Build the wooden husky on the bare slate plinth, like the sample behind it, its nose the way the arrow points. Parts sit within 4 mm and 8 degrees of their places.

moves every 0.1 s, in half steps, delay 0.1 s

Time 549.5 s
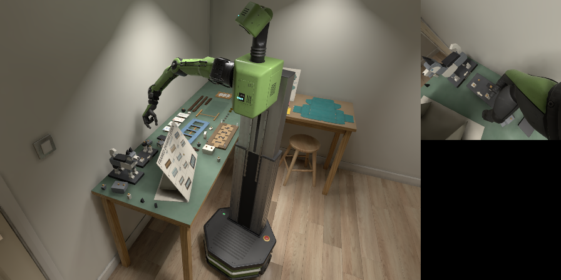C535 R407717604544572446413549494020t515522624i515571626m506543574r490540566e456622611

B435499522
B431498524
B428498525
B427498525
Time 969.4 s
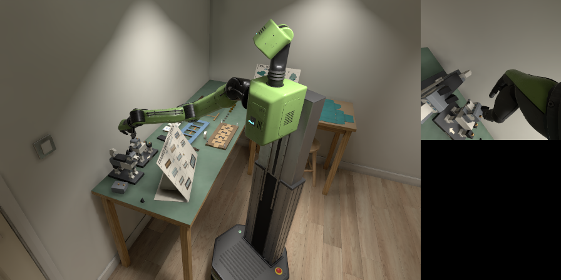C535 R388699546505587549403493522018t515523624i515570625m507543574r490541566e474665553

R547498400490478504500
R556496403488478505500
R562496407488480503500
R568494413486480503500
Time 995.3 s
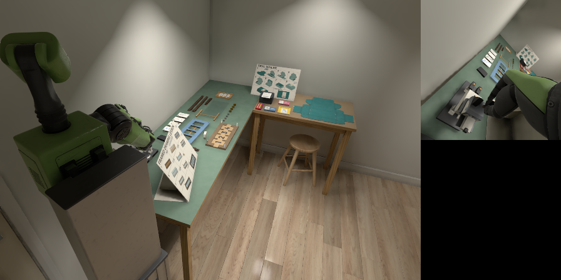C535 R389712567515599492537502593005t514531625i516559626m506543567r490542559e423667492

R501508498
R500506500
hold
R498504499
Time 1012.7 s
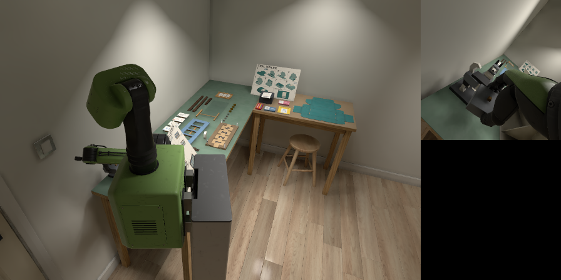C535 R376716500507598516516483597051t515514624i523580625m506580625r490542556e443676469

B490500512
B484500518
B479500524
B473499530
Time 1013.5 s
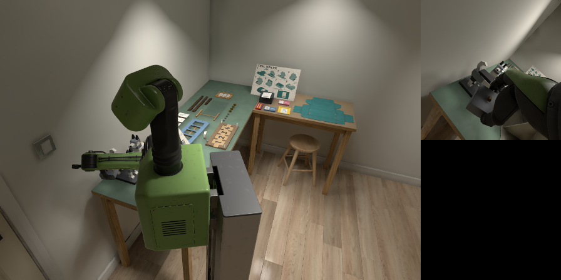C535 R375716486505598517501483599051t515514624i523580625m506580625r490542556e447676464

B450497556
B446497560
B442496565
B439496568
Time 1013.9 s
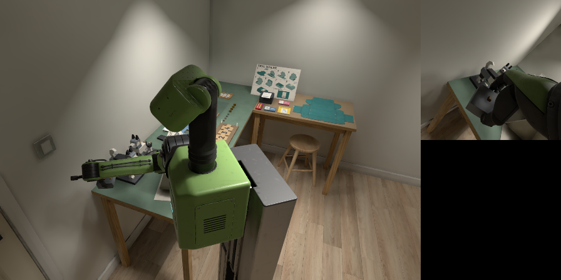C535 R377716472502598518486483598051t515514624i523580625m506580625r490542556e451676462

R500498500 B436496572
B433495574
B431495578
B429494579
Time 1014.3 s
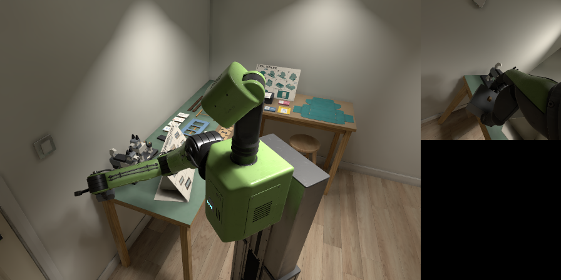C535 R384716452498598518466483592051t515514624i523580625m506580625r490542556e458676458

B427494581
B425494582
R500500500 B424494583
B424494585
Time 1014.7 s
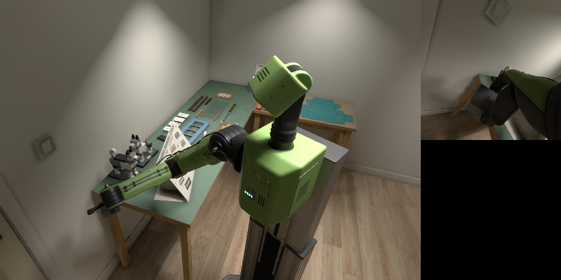C535 R396716432494598517445483581051t515514624i523580625m506580625r490542556e467676456

B424493585
B425493584
Rt500518497i500491499m499491499r500501499 B425493582
B426494580
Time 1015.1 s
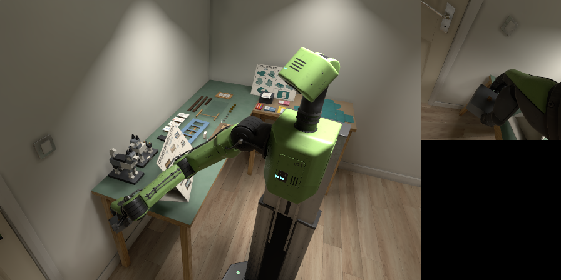C535 R414716415490598514425483564051t515514624i523580625m506580625r490542556e476676456

B428494579
B430494578
B432494576
B434495571
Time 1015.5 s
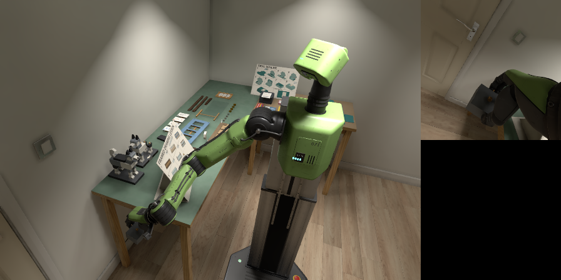C535 R435716404487598511412483545051t514514624i524580626m506580626r490543555e485676459

B438495566
B440496563
R500500500 B445496559
B448496554
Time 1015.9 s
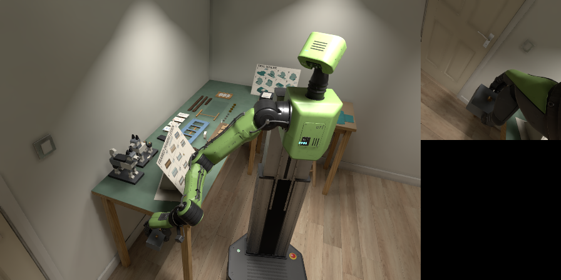C535 R454716398485598508405483525051t514514624i524580626m506580626r490543555e492676462

B453497549
B457498542
B461498538
R500500500 B466498533
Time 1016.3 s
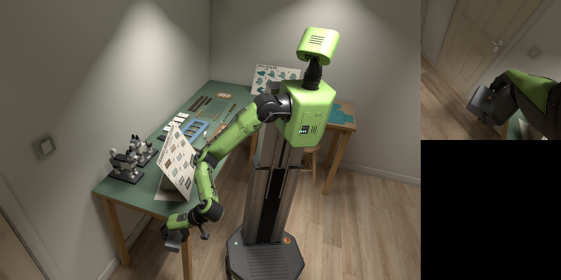C535 R471716397483598505402483507051t514514624i524580626m506580626r490543555e497676467

B471499527
B477499520
B482499515
R499502498 B487500510
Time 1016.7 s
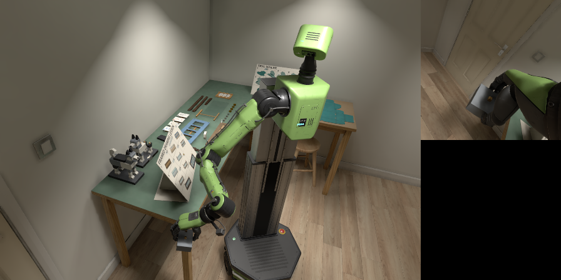C535 R479716398483598504401483499051t514514624i524580626m506580626r490543555e499676469

B493500505
hold
hold
hold
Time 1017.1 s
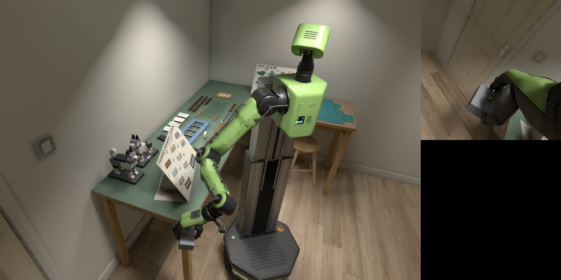C535 R480716400483598504402483497051t514514624i524580626m506580626r490543555e499676471

Rt502518497m500491498
hold
hold
hold
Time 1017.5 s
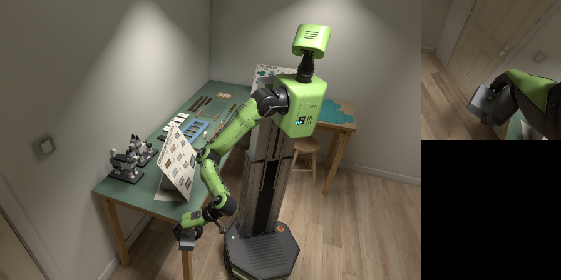C535 R481716399483598504402483497051t515514624i524580626m506580626r490543555e499676471

hold
hold
hold
R503484480501494497500
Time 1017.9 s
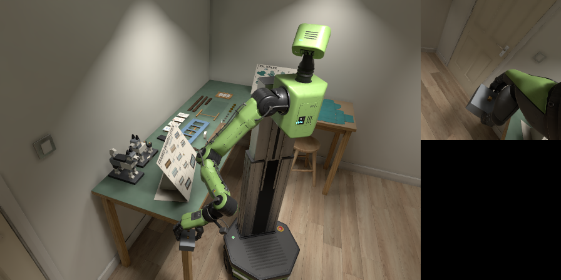C535 R481716399483598504402483497051t515514624i524580626m506580626r490543555e499676471

R506466456502488495500
R509448432503484494500
R509436423503480492500
R510426420503478492500
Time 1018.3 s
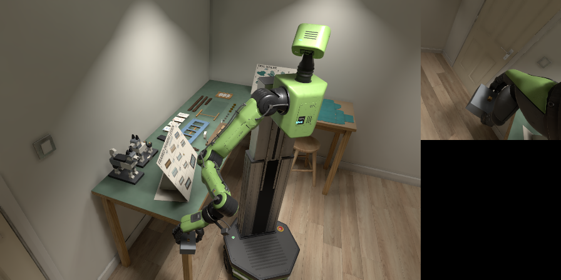C535 R482710391486599504402486489051t515514624i524580626m506580626r490543555e501675464

R511424426501476493500
R510420429502474495500
R510416434502474495500
R509412436500474496500
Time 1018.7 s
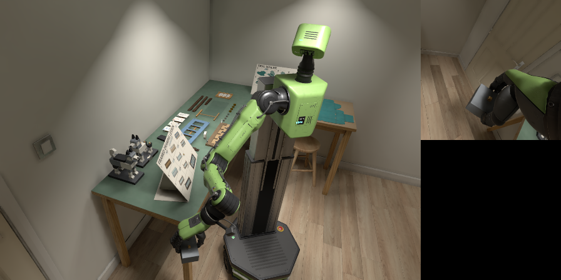C535 R484694374490599504404492472051t515514624i524580626m506580626r490543555e505670451

R508410442500474496500
R508406446499474498500
R507408453499474498500
R505428466497480499500
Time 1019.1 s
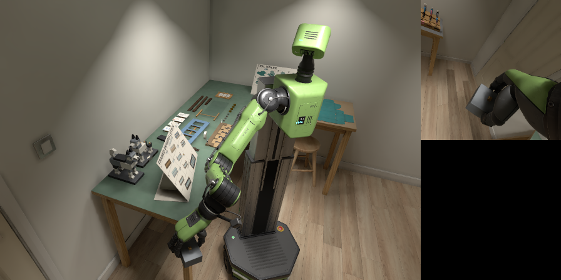C535 R486675362493600503411495454051t515514624i524580626m506580626r490543555e510661438

R504450478498486501500
R503474489
R501492497500498500500
hold
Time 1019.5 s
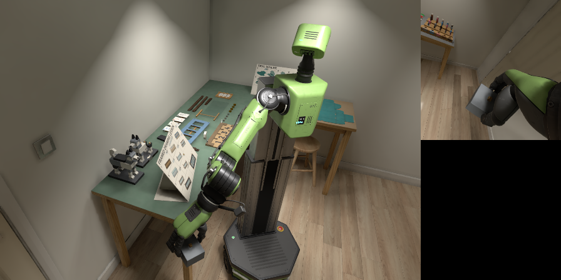C535 R487664356493600501417495445051t515514624i524580626m506580626r490543555e512655433

hold
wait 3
R503498501
hold
hold
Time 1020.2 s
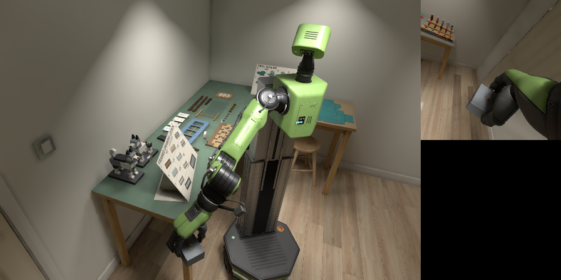C535 R487664356493600502417495445051t515514624i524580626m506580626r490543555e512655433

hold
B498500498
B491500492
B481500483
B470501472
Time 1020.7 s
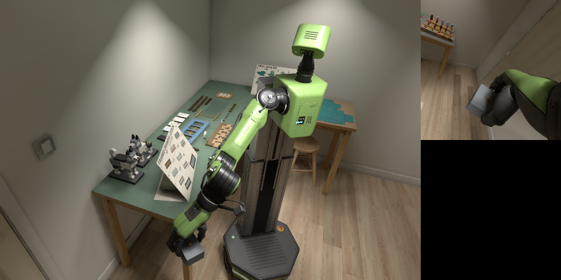C535 R486664357493600502417495445051t515514624i524580626m506580626r490543555e511655434

R495494512 B461502462
B453502455
B445503451
B439503446
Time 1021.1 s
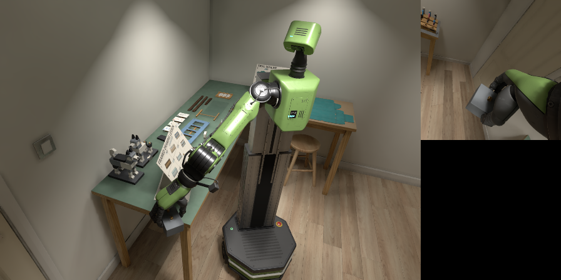C535 R465664389493600503411495455051t515514624i524580626m506580626r490543555e497655468

R502496503 B435504442
B432504439
B430505438
B430505439
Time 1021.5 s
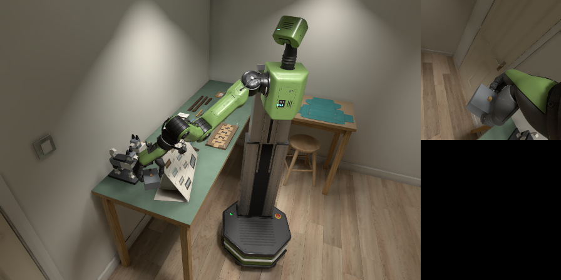C535 R443664434493600504405495469051t515514624i524580626m506580626r490543555e487655501

B432504441
B435504446
B439504449
B445503453
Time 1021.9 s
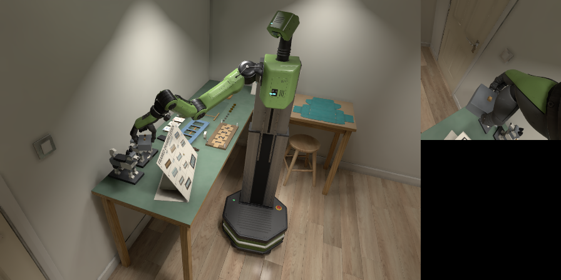C535 R425664492494600505401495486051t515514624i524580626m506580626r490543555e481655550

R501500498 B453503461
B461502468
B470502476
R502500492 B480501485
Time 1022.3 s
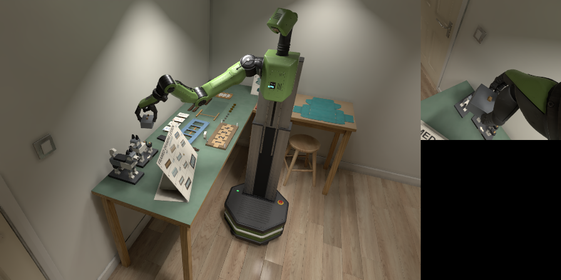C535 R420664535495600505400495499051t515514624i524580626m506580626r490543555e482655585

R502500492 B491501493
B500501492
B508501478
R498502499 B515500458
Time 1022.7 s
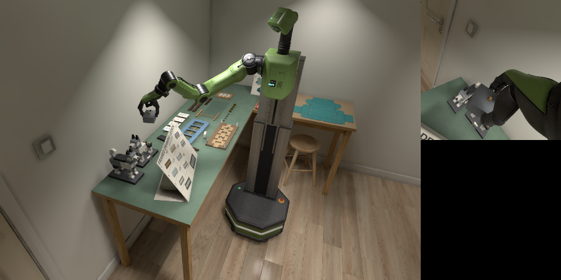C535 R420663544495600505400495502051t515514624i524580626m506580626r490543555e483655592

B520500441
R495500506 B524499431
B525499428
B525499429
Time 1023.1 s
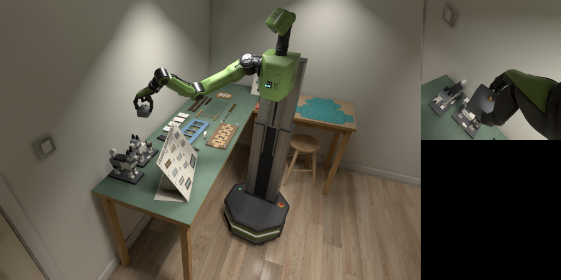C535 R408664563496600506401495515051t515514624i524580626m506580626r490543555e477655602

B522499436
B518500447
B511500465
R504498501 B505500484
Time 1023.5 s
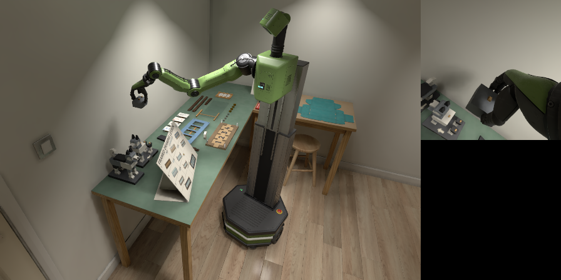C535 R396664589497600507406495533051t515514624i524580626m506580626r490543555e472655616

hold
R507496495
hold
hold
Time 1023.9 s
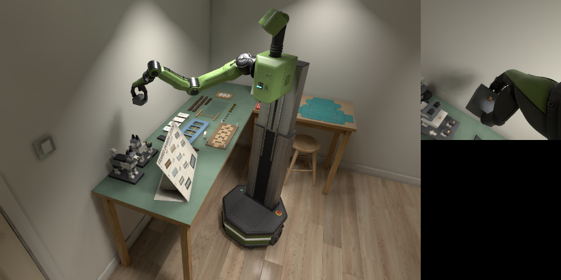C535 R396664594497600507407495535051t515514624i524580626m506580626r490543555e472655619

hold
Ri498491499m500490497
hold
hold
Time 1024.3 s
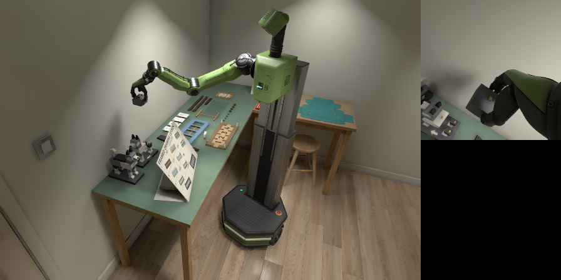C535 R396664593497600507406495535051t515514624i524580626m506580625r490543555e472655618

hold
R500504500
R494524497
R489552492
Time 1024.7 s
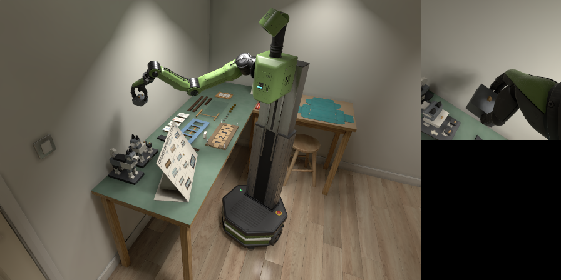C535 R396665593497600507406495535051t515514624i523580625m506579625r490543555e472656618

R486580488498498500500
R484598488498498502500
R487606490498498502500
R493608493498498502500t500518497i500491499m500491498
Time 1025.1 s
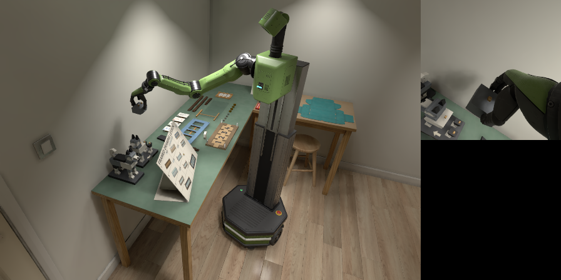C535 R393680591497600506406495534051t515514624i523580625m506579625r490543555e475661618

R499606496498498500500
R502606498496498499500
R508606501
R514602504496498499500
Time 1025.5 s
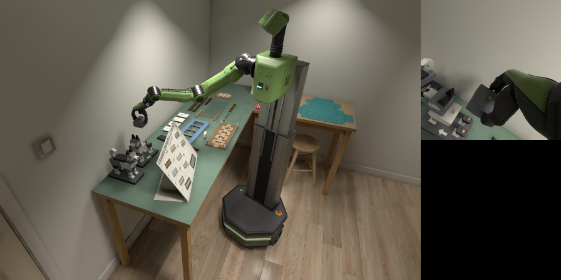C535 R392703590497600504406496533051t515514624i524580625m506579625r490543555e480668619

R514580504
R509552505498500500500
R504522503
R502506500
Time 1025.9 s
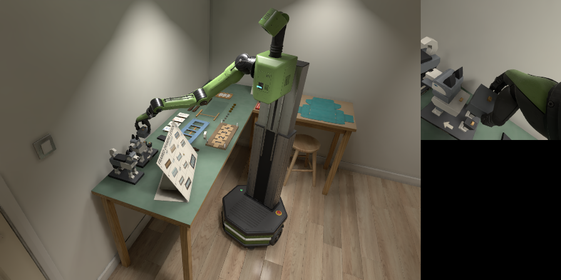C535 R394720591498600502405497532051t515514624i524579625m506579625r490543555e484673620

hold
hold
R506502499498502500500
R510508499498504500500
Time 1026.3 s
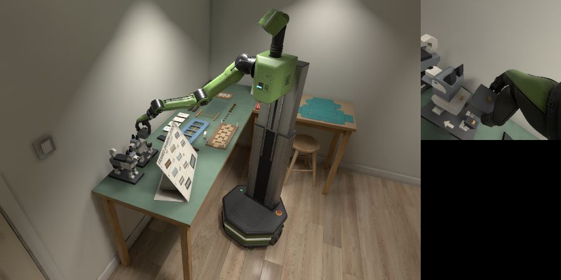C535 R395722591498600501406498533051t515514624i524579625m506579625r490543555e484674620

R508522501498502500500
R502534500498498500500
R500546500498496500500
R500546500496496499500
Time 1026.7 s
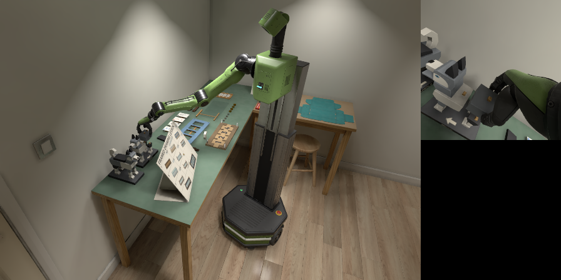C535 R396727591498600500406498533051t515514624i524579625m506579625r490543555e485675620

R500530500
hold
hold
hold
R500500498
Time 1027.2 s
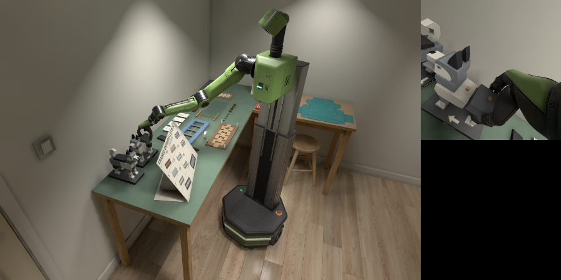C535 R396732591499600499405499532051t515514624i524579625m506579625r490543555e486676619

R499504496
R499504494
R499502496500500500500
R500500498500500500500
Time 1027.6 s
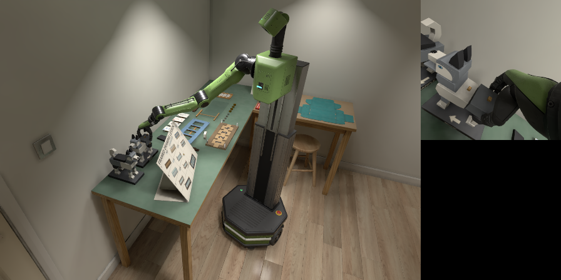C535 R395733591499600498405500531051t515514624i524579625m506579625r490543555e486675618

R500502500
R502504500
R500504500
R500506500500500500500
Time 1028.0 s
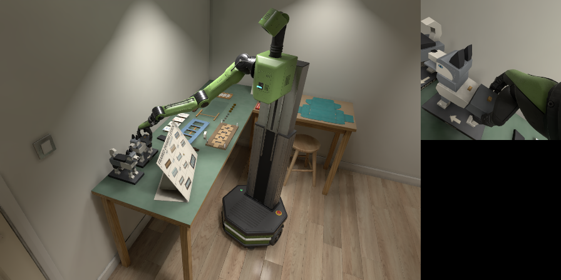C535 R395734591499600498405500531051t515514624i524579625m506579625r490543555e486675618

R500506500
hold
hold
hold
R500502500500500500500
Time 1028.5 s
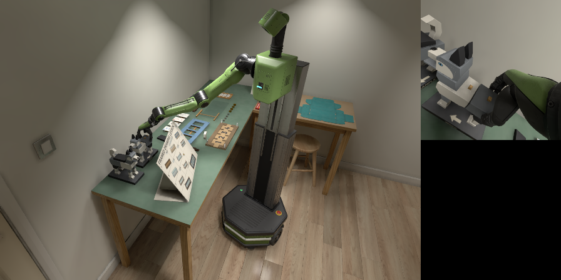C535 R395735591499600498405500531051t515514624i524579625m506579625r490543555e486675617

R500504500
R500504498
R500504500
R500502500500500500500
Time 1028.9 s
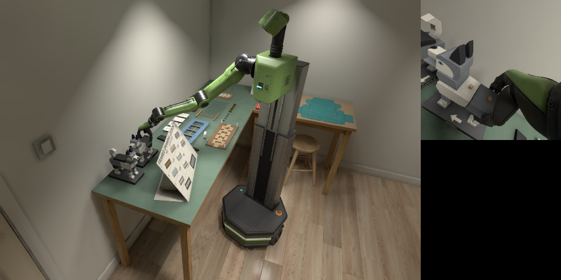C535 R395736591499600497405500531051t515514624i524579625m506579625r490543555e485675617

hold
hold
hold
Rt500509499i500496499m500496499
Rt501500500i500499500m500499500
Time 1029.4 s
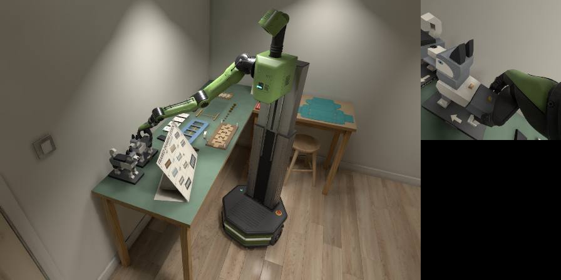C535 R395736591500600497405500531051t515513624i524579625m506579625r490543555e485675617

Rt500499500i500502500m500501500
Rt500498500i500503500m500503500
Rt500497500i500504500m500504500
Rt500493500i500507500m500508500r500499503
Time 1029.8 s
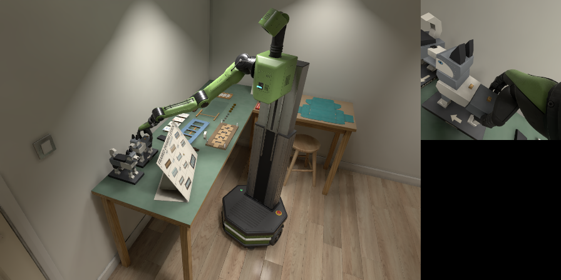C535 R395736591499600497405500531056t515511624i524582625m506582625r490543555e485675617

Rt500494500m500506500r500499505
Rr500499505
Rt500499500r500499505
Rr500499505
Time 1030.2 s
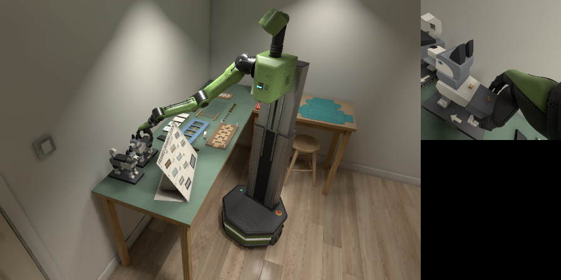C535 R395736591499600497405500531068t515505624i524588625m506588625r490542560e485675617

R502496500r500499504
R502488500r500499503
R500478500502502500500r500499502
R500470500502504500500
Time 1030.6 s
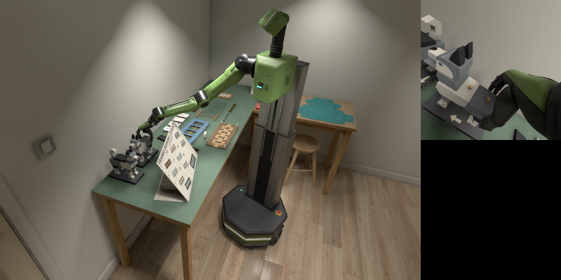C535 R395735591499600498405500531068t515505624i524588625m506588625r490541565e486675617

R500464498
R500464498502502500500
R500472500502502500500
R500486500
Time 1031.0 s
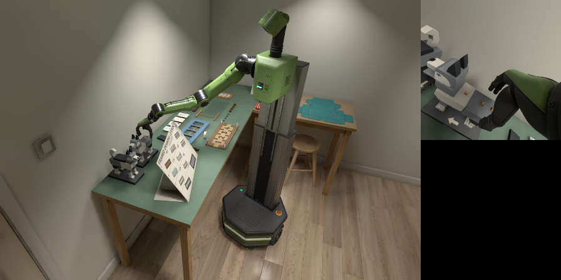C535 R395727591499600499406499533068t515505624i524588625m506588625r490540566e485675619

hold
hold
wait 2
R500474488499496504500t500503500i500499500m500499500
R500448474501490508500t500509500i500496500m500496500r500500499
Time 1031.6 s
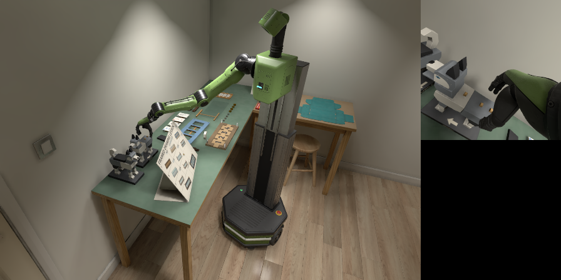C535 R395727591499600499406499534068t515505624i524588625m506588625r490540566e485675619

R504422460503482510500t500504500i500498500m500498500r499500500
R511408451504478513500t500499500r500500501
R518402448504474517500r500500501
R524406445503472519500
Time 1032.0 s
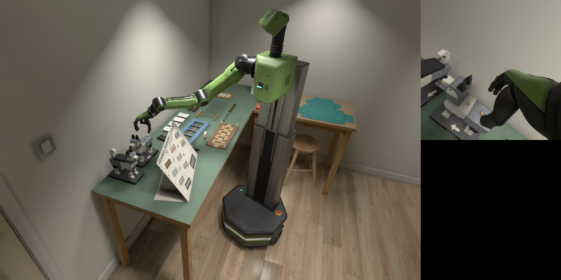C535 R396712583491600500403492523061t515510624i524586625m506586625r490540566e485675620

R530408446503472519500t500499500
R536408447503472519500
R541412451503470521500
R545416456505470525500
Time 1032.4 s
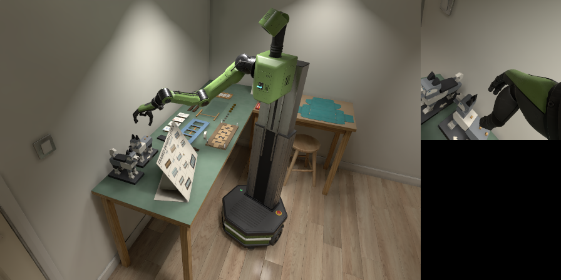C535 R401691573477597500403477502064t515507624i524586625m506586625r490540566e486676622

R543420470504472527500
R535428485506476527500
R518446505506478529500
R499462524506482531500
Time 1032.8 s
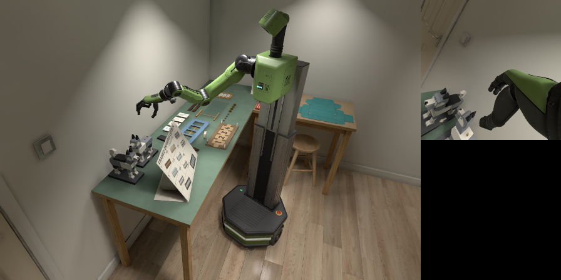C535 R410672566457590496412457480064t515507624i524586625m506586625r490540566e487676630

R473480547507484533500
R455492562508484531500
R448500565506480527500
R451500562507476521500
